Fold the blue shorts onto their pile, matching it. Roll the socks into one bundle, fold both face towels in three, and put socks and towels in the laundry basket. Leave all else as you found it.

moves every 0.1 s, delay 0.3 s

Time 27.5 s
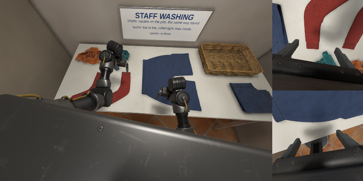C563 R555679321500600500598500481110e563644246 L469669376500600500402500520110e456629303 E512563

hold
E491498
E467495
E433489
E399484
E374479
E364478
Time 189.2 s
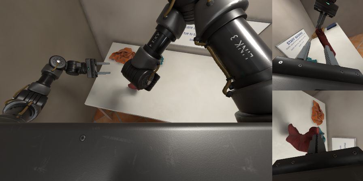C563 R502623347479561576499422562003e534531325 L462629350600500501501567426043e385613288 E500563

hold
L502500499499500500509
L512501498497500500500
L524502496494500500515
L531502495492500500500
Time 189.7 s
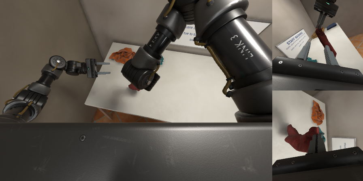C563 R502623347479561576499422562003e534531325 L462629350600500501501567426043e385613287 E500563

L532502495491500500522
L531503496491500500500
L529502496491500500518
L527502497492500500500
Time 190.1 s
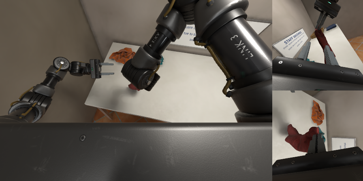C563 R502623347479561576499422562003e534531325 L471629349600500501501561421047e391618286 E500563

L525501497492500500500
L524500497
L524500497
L523500498
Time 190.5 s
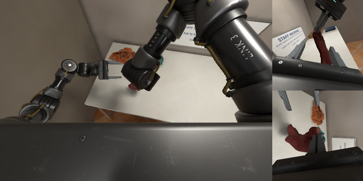C563 R502623347479561576499422562003e534531325 L482630347600500501501551414072e398623286 E500563

L522500499
L521500499
L521500499
L519500500
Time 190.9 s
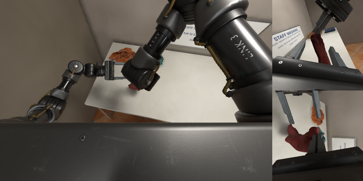C563 R502623347479561576499422562003e534531325 L491630347600500501501548412072e403625287 E500563

L519500500
L518500501
L518500500
L516500501
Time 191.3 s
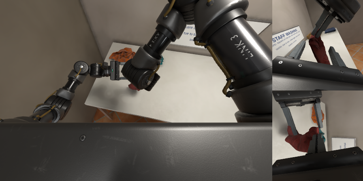C563 R502623347479561576499422562003e534531325 L498630347600500501501548413072e408627288 E500563

L513500501
L509499501
hold
hold
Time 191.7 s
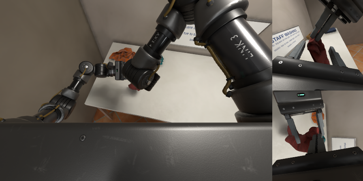C563 R502623347479561576499422562003e534531325 L505630347600500501501548412072e412627289 E500563

hold
L500500500500500500488
hold
L500500500
hold
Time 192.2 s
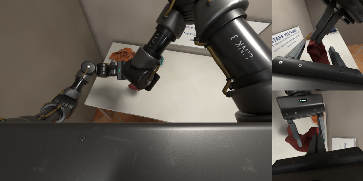C563 R502623347479561576499422562003e534531325 L506630347600500501501548412072e413628289 E500563

hold
hold
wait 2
L500500500500500500488
hold
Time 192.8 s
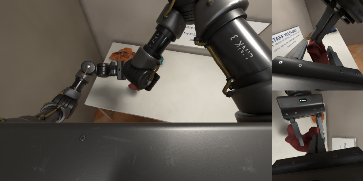C563 R502623347479561576499422562003e534531325 L506630347600500501501548412060e413627289 E500563

hold
hold
L500500500500500500488
hold
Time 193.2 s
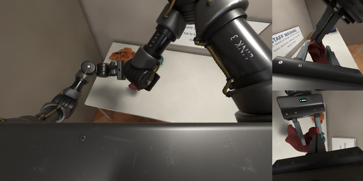C563 R502623347479561576499422562003e534531325 L506630347600500501501548412048e413627289 E500563

hold
hold
hold
hold
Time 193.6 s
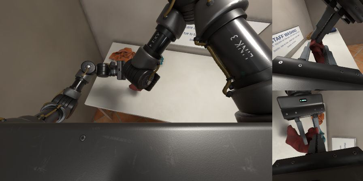C563 R502623347479561576499422562003e534531325 L506630347600500501501548412036e413627289 E500563

hold
hold
hold
hold
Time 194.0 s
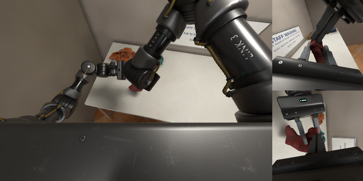C563 R502623347479561576499422562003e534531325 L506630347600500501501548412036e413627289 E500563

hold
hold
hold
hold
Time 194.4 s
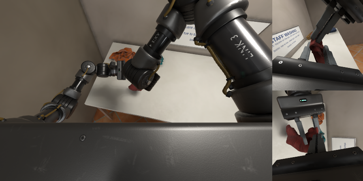C563 R502623347479561576499422562003e534531325 L506630347600500501501548412036e413627289 E500563

hold
hold
hold
hold
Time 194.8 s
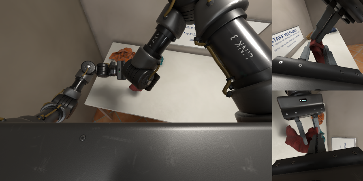C563 R502623347479561576499422562003e534531325 L506630347600500501501548412036e413627289 E500563

hold
hold
hold
hold
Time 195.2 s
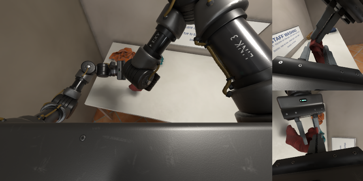C563 R502623347479561576499422562003e534531325 L506630347600500501501548412036e413627289 E500563

hold
hold
hold
hold
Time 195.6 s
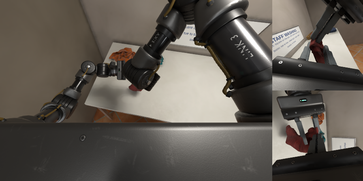C563 R502623347479561576499422562003e534531325 L506630347600500501501548412036e413627289 E500563

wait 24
L500500499500500500490
L500500499500500500490
L500500500500500500490
L500500500500500500497
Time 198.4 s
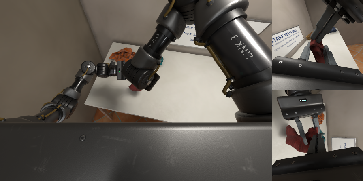C563 R502623347479561576499422562003e534531325 L506630347600500501501548412036e413627289 E500563

hold
hold
hold
hold
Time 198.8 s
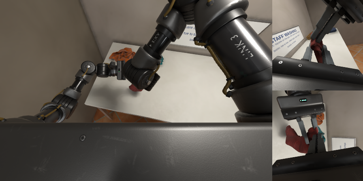C563 R502623347479561576499422562003e534531325 L506631347600500501501548412024e413628289 E500563

L500499500500500500490
L500499500500500500490
L501500499500500500497
hold
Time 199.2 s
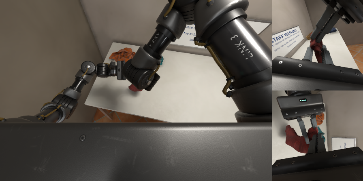C563 R502623347479561576499422563003e534531325 L506630347600500501501548412017e413628289 E500563

hold
hold
L500500499500500500494
L500500499500500500494
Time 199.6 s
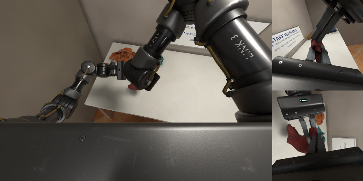C563 R502623347479562576499422563003e534531325 L506630347600500501501548412012e413628289 E500563

hold
hold
hold
hold
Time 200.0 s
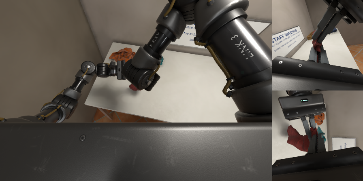C563 R502623347479562576499422563003e534531325 L506630348600500502502548412007e413628289 E500563

hold
hold
hold
hold
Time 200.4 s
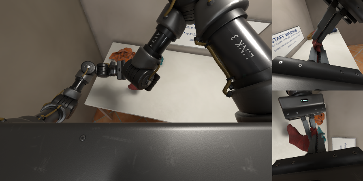C563 R502623347479562576499422563003e534531325 L506630348600500502502548412007e413628289 E500563

hold
hold
hold
hold
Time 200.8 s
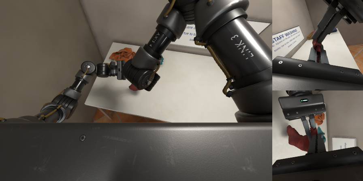C563 R502623347479562576499422563003e534531325 L506630348600500502502548412007e413628289 E500563

hold
hold
hold
hold
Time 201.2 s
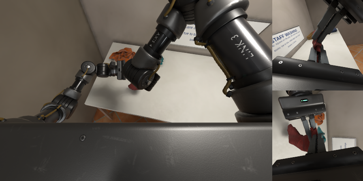C563 R502623347479562576499422563003e534531325 L506630348600500502502548412007e413628289 E500563

hold
hold
hold
hold
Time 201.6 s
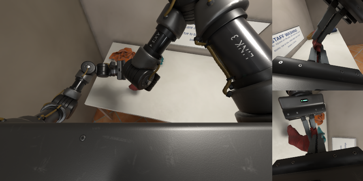C563 R502623347479562576499422563003e534531325 L506630348600500502502548412007e413628289 E500563

hold
hold
hold
hold
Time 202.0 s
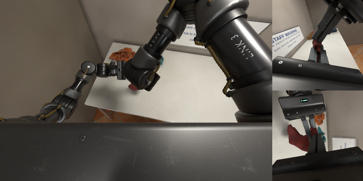C563 R502623347479562576499422563003e534531325 L506630348600500502502548412007e413628289 E500563

hold
hold
hold
hold
hold
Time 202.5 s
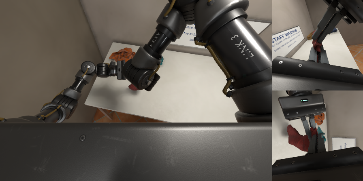C563 R502623347479562576499422563003e534531325 L506630348600500502502548412007e413628289 E500563

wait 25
R500500500500500500500
hold
hold
hold
R500499501501500500522
R500499502
R500499503
R500500502501500500500
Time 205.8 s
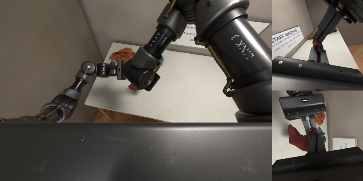C563 R502624347479562575499423563003e535531326 L506630348600500502502548412007e413628289 E500563

hold
R500500500
R500499499
R500498498
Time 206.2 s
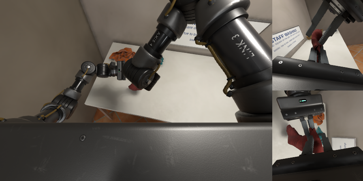C563 R502623347479561576499422563025e534531325 L506631347600500502501548412006e413628289 E500563

R500498497
R505495494e489491493
R513492490e483483488
R524490489e486481489
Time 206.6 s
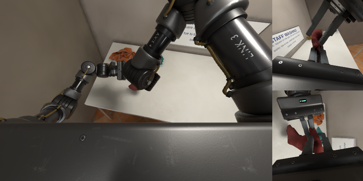C563 R502623347479561576499422562025e533531325 L506630347600500501501548412006e413628289 E500563

R532491490500500500503e493485493
R533496494496503502500e513487501
R529501498492508505505
R525505499488511508500
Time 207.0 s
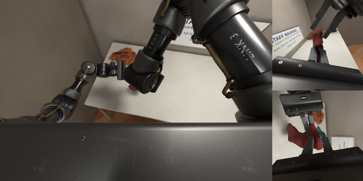C563 R508620343479561576499422562025e529525321 L507630347600500501501548412006e413628289 E500563

R524506498485513509503
R523506497483513510500
R522505497482514510503
R521505496481515511500
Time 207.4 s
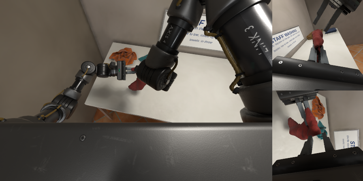C563 R519620342482568571511429570033e547521326 L506630347600500501501548412006e413628289 E500563

R519506496479515511500
R517506496477516511500
R515505497477516511505
R513504496475517512500e552505488
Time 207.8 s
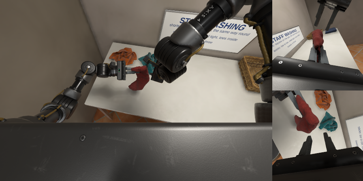C563 R527622341484581556534451580036e577522328 L506630347600500501501548412006e413628289 E500563

R511504496474517512503
R508503496473517512500
R506504496472517512503
R504503497472517512500
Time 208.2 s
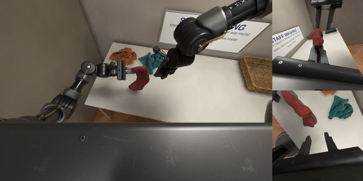C563 R533625340481593532557484581044e598524324 L506631347600500501501548412006e413628289 E500563

R502502498471517513503
R500501498471517514500
R499501498471517514500e518523495
R499500499472517514500
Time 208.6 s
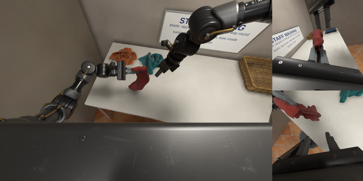C563 R535626339470595502574522564050e609531321 L506631347600500501501548412006e413628289 E500563

R499499500472516514505
R499498500473516515500
R499498501474516515503
R499499502475516515500
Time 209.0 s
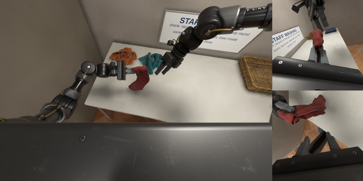C563 R535626339451584476578555531055e616541320 L506630347600500501501548412006e413628289 E500563

R499498503477516515503
R499498504479516516500
R499497505481516515500
R499497505483515514500
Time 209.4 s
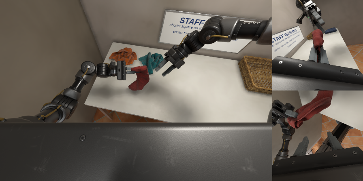C563 R534625339430561464568573493061e622555316 L506630347600500501501548412006e413628289 E500563

R500497506484515514505e515542477
R500498506486514514500e512545476
R500499507487514513503e510545473
R500499508488514512500e507542475
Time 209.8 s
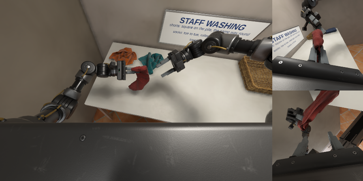C563 R534624341413537467548579461066e628570309 L506630347600500501501548412006e413628289 E500563

R500499508490514511503e505541474
R500499508492513511500e502541473
R500499508493512510500e498542474
R501500508494511509500e495539477
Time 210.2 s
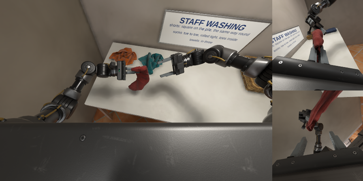C563 R534624344404517480526576441072e631586300 L506631347600500501501548412006e413628289 E500563

R501499508495510508500e493534479
R501500506497507505500e494523485
R500500503498504503503
hold
